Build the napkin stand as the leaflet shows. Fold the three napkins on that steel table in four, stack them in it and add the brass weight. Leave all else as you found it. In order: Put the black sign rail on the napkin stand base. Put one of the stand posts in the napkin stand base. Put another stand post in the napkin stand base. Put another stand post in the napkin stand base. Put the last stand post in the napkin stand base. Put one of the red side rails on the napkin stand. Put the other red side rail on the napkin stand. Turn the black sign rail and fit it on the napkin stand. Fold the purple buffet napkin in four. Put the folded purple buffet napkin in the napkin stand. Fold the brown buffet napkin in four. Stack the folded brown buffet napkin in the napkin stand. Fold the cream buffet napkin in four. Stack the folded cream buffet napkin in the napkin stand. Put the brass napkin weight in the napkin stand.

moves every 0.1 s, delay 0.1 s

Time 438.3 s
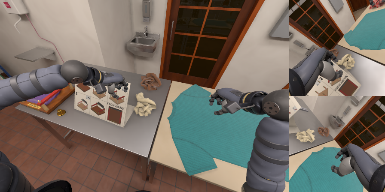C545 R571600329498598518490482598016t515525624i515569625m507544574r490540566l479539560e587625259 L471600351512598512431517430020t515478624i515428626m506457574r490460566l479461559e375565296 E514545

B513501564
B512501561
B511501558
R501499499 B511501553
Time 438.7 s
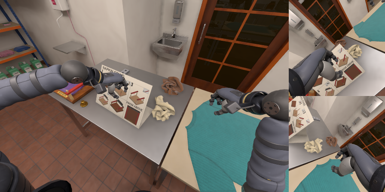C545 R571600329498598517490482598016t515525624i515569625m507544574r490540566l479539560e587625261 L471600351512598512431517430020t515478624i515428626m506457574r490460566l479461559e374565293 E514545

B510501549
L501500500 B509501544
B508501540
R500500499 B507501535
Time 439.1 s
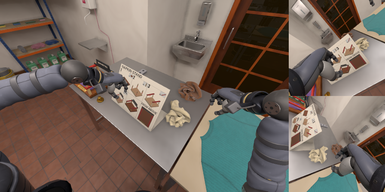C545 R571600329498598518490482598016t515525624i515569625m507544574r490540566l479539560e587625260 L471600351512598512431517430020t515478624i515428626m506457574r490460566l479461559e374565294 E514545

B506501531
B505501526
L501500500 B504501521
R501500499 B502501515
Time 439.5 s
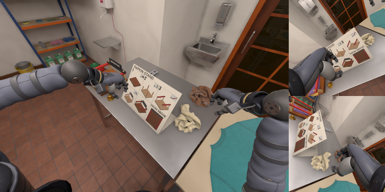C545 R571600328498598518490482598016t515525624i515569625m507544574r490540566l479539560e588625259 L471600351512598512431517430020t515478624i515428626m506457574r490460566l479461559e376565296 E514545

L502500500 B501501510
L501499499 B501501506
hold
hold
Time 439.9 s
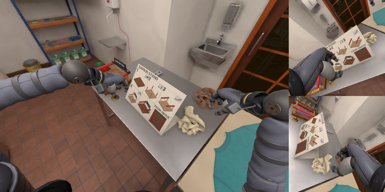C545 R571600328498598518490482598016t515525624i515569625m507544574r490540566l479539560e588625259 L472600351512598512431517430020t515478624i515428626m506457574r490460566l479461559e376565296 E514545

hold
R500501500 L500501500
R500506500e500506500 L500506500e500506500
R500514500e500514501 L500514500e500514500
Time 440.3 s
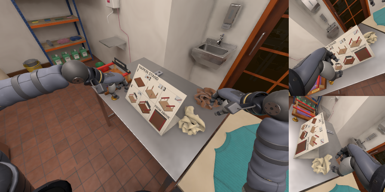C545 R571600328498598518490482598016t515525624i515569625m507544574r490540566l479539560e588625258 L472600351512598512431517430020t515478624i515428626m506457574r490460566l479461559e376565296 E514545

R500521500e500521500 L500521500e500521500
R500525500e500524497 L500525500e500523500
R500526500e499524495 L500527500e500523499
R500522500e500521498 L500522499e500521500
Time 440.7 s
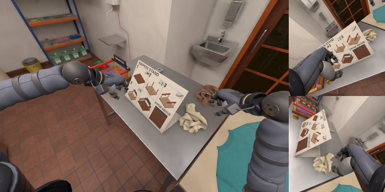C545 R571601328498598518490482598016t515525624i515569625m507544574r490540566l479539560e588624257 L472601351512599512431517430020t515478624i515428626m506457574r490460566l479461559e376564296 E514545

R500520499e500520500 L500519499e500520500
R500519500e500520501 L500519500e500520500
R500515500e500517505 L500515500e500519501
R500507500e501510506 L500507500e500512501
